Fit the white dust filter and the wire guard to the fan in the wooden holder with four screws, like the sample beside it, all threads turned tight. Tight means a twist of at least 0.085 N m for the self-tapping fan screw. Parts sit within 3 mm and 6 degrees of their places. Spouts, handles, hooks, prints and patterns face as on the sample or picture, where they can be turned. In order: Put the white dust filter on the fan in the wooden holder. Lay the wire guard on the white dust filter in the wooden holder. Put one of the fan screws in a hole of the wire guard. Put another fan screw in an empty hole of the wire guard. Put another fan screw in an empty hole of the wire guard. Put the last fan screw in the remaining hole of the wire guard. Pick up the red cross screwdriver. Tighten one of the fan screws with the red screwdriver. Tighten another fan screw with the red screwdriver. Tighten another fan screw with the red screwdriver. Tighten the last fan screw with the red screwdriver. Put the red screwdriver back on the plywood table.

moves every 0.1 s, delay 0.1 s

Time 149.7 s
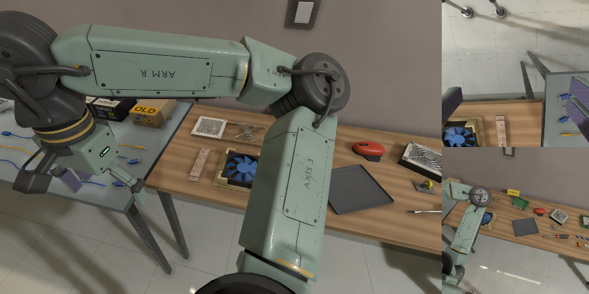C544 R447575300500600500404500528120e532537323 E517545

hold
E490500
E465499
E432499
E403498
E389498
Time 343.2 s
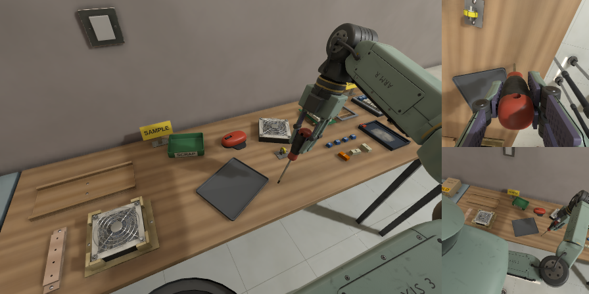C543 R552588352480597484561500421031e573545274 E480544

R513506510502500498500
R515507511502500497500
R516511512503500496500
R517515513503500495500
R518518513503500496500
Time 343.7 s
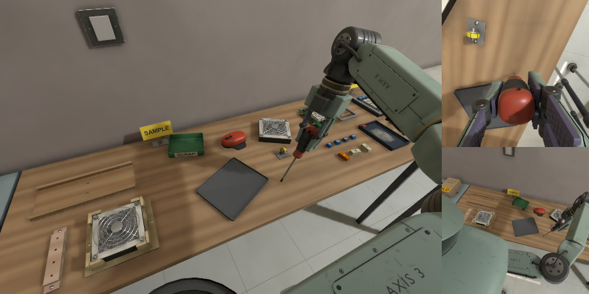C543 R560593358484598488561500421031e573547277 E480544

R518519513503500496500
R517521513504500495500
R515523512504500495500
R514525510503500496500
R512525509503500496500
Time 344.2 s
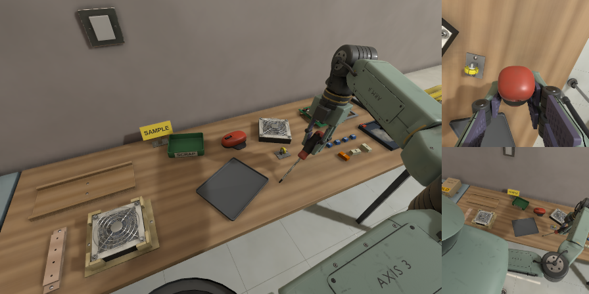C543 R569604365491599493561500420031e573553280 E480544

R510526508503500496500
R508525506503500496500
R506523504503500496500
R505521503503500496500
R503518502502500497500
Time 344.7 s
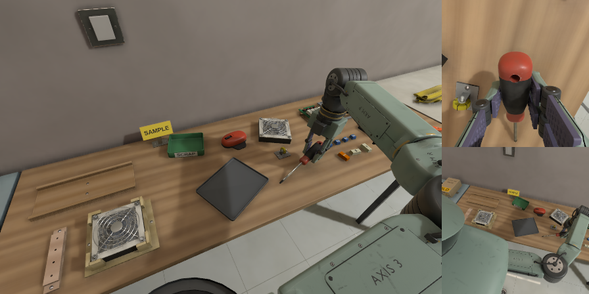C543 R573618369498600498561500420031e574558279 E480544

R502516502502500498500
R501509501
R501503500501500499500
hold
hold
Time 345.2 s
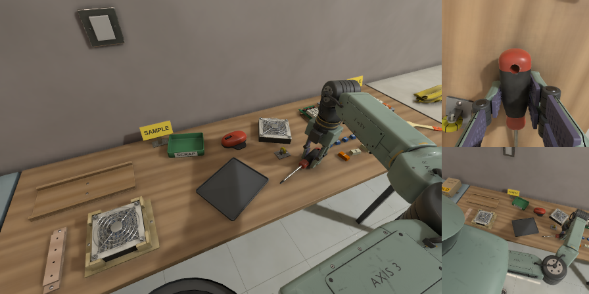C543 R574623369500600500561500420031e575560279 E480544

R500500500500500499517
hold
hold
hold
hold
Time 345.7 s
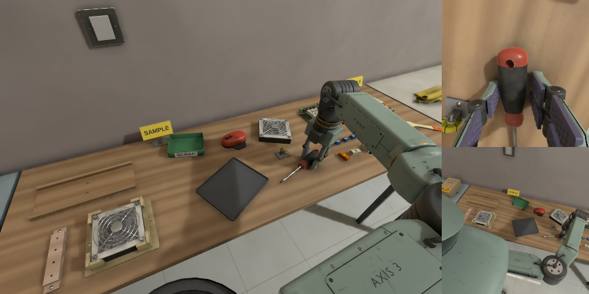C543 R574623369501600500561499420047e575560279 E480544

hold
R500494500
R500484500
R500475500
R500471500
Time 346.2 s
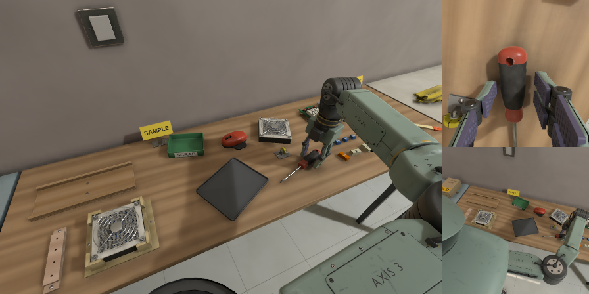C543 R574618369501600500561499420048e574556279 E480544

R499468500500500501532
R500464500
R500466500
R500474500
R500485500
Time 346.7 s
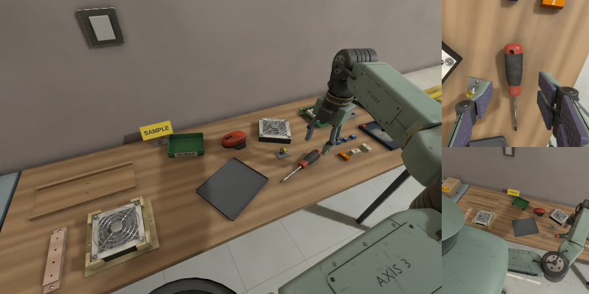C543 R574600369500600500561500420066e572548279 E480544

R500494500
hold
hold
hold
hold
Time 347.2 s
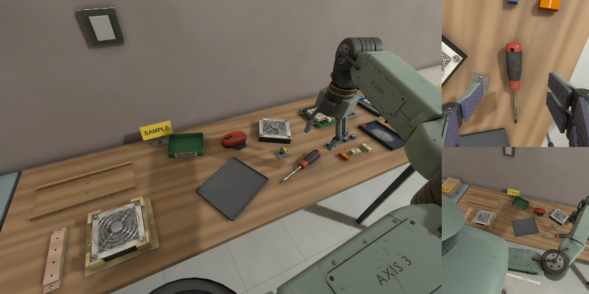C543 R574598369500600500561500420080e572548279 E480544

hold
hold
hold
hold
hold
